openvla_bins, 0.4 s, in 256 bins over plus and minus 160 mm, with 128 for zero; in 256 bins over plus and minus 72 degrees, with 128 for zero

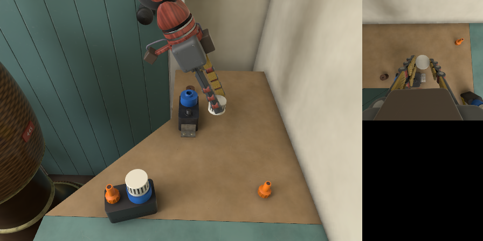R 81 -52 576, 44 64 63, 1 70 -71, 40. Camera 498, 0 -71 -71

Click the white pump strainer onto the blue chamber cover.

87 87 160 129 121 120 59
